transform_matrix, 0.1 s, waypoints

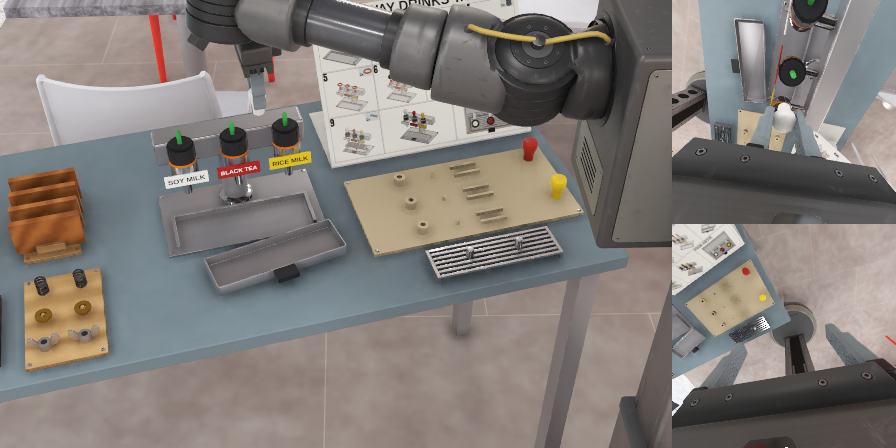R 457 -7 448, 0 0 -100, 0 -100 0, 110. L 429 622 270, 0 -1 -100, 97 25 0, 27. Base. Camera -840 465 1131, 74 2 -67, 0 -100 -3
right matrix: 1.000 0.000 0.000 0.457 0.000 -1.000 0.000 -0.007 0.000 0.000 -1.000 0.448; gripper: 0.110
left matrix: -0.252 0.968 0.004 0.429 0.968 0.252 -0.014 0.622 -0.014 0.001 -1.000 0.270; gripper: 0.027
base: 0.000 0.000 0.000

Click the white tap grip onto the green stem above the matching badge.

left matrix: -0.250 0.968 0.007 0.418 0.968 0.250 -0.004 0.675 -0.006 0.006 -1.000 0.270; gripper: 0.001
base: 0.001 0.000 0.000
